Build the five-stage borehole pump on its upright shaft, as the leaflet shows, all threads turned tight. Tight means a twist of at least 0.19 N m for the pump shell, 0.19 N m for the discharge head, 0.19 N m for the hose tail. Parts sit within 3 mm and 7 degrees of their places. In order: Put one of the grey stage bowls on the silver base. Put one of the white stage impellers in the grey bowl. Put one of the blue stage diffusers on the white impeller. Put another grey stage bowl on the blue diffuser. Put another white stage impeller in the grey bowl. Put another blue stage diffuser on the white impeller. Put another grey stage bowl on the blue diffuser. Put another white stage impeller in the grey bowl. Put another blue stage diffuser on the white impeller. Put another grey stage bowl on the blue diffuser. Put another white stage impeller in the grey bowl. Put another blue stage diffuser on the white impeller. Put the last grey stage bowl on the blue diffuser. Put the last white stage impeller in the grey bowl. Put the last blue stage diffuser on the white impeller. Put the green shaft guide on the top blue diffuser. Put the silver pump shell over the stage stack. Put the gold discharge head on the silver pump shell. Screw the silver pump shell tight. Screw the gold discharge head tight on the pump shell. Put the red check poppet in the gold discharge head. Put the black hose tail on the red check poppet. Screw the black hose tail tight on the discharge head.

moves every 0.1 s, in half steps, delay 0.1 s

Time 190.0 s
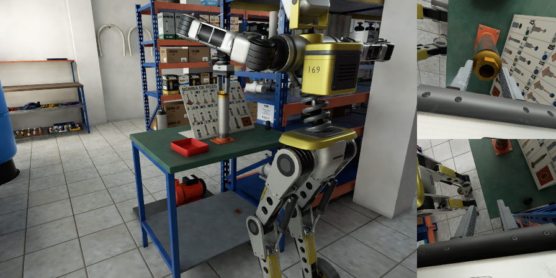C517 R611535600449582473454500589040e702499581 L519544584500600500444500583039e485475523

L500500500500508500500
L500500500500550500500
L500500500500592500500e497508499
L500500500500614500500
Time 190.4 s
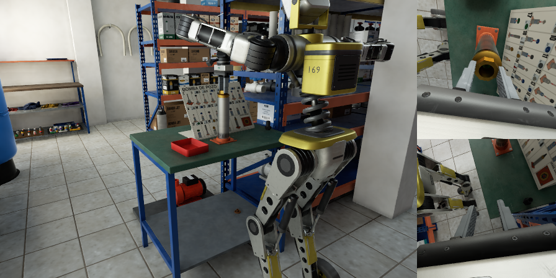C517 R611535600449582473454500589040e702499581 L519544584500600500475500597039e484476523

L502500499500618500500
L502500499500620500500
L502500499500618500500
L502500499500618500500
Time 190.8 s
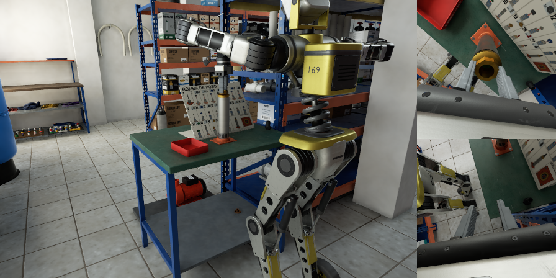C517 R610535600449582473454500589040e702499581 L519544584500600500558500582039e483480523

L500500500500618500500e497508499
L500500500500620500500
L502500499500620500500
L502500499500618500500
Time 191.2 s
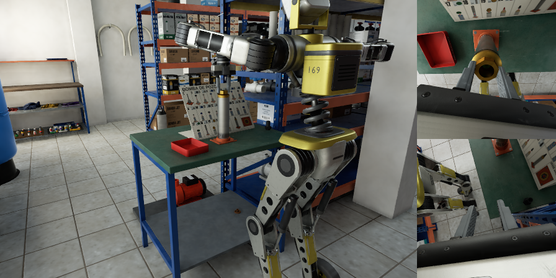C517 R610535600449582473454500589040e702499581 L519544584500600500600500508039e482483523

L500500500500618500500
L500500500500618500500
L500500500500618500500e497508499
L500500500500618500500
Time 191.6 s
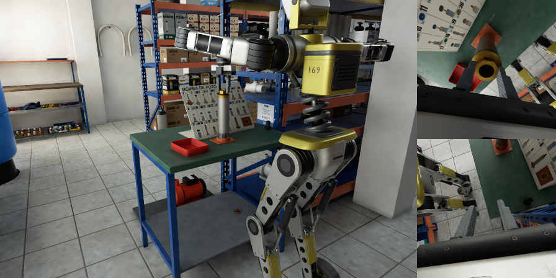C517 R610535600449582473454500589040e702499581 L519544584500600500571500430039e482485523

L500500500500620500500
L500500500500620500500
L500500500500618500500e498504497
L500500500500618500500
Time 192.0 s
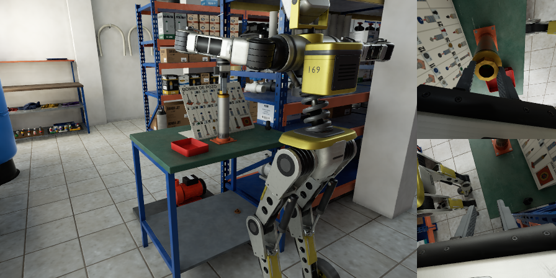C517 R611535600449582473454500589040e702499581 L519544584500600500492500400039e482487523

L500500500500618500500
L500500500500618500500
L500500500500618500500
L500500500500620500500
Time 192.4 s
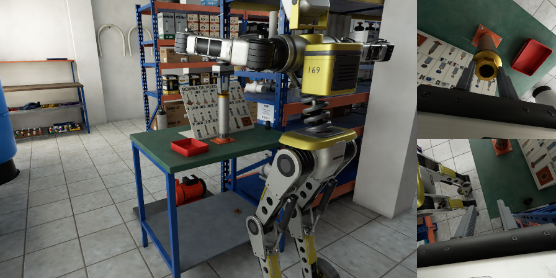C517 R611535600449582473454500589040e702499581 L519544584500600500419500441039e481490523

L500500500500620500500e499500498
L500500500500618500500
L500500500500610500500
L500500500500570500500
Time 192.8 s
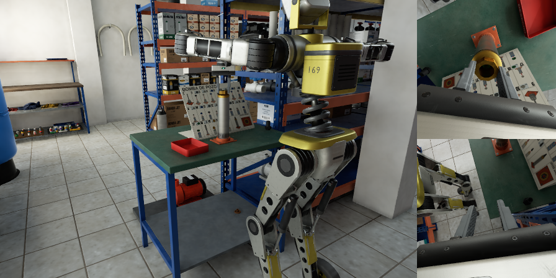C517 R611535600449582473454500589040e702499581 L519544584500600500402500522039e481490523

L500500500500528500500
hold
hold
L500500500500498500511
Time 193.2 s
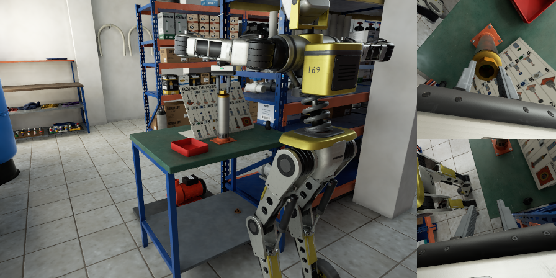C517 R611535600449582473454500589040e702499581 L519545584500600500406500534039e481491523

hold
hold
hold
L500500500500492500500
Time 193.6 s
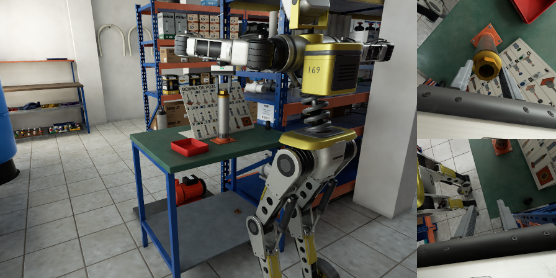C517 R611535600449582473454500589040e702499581 L519545584500600500406500533050e481491523

L500500500500454500500
L500500500500412500500
L502500499500390500500
L502500499500384500500e499488496
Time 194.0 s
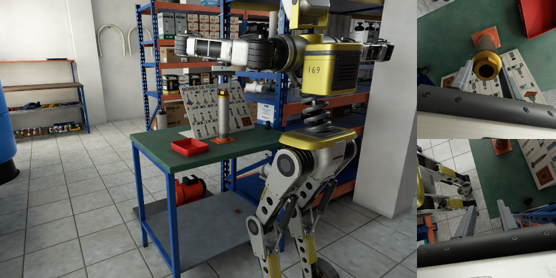C517 R611535600449582473454500589040e702499581 L519545584500600500402500481050e481490523

L500500500500384500500
L500500500500386500500
L500500500502386499500
L500500500502384499500
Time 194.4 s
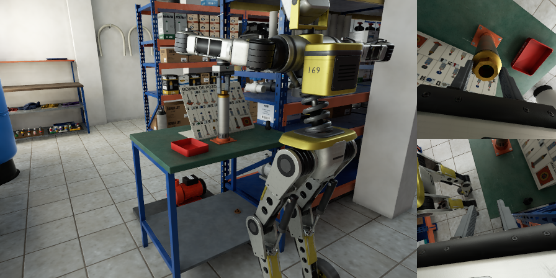C517 R611535600449582473454500589040e702500581 L519545584500600500449500414050e481489523

L500500500500384500500e502488499
L500500500500384500500
L500500500500384500500
L500500500499384498500
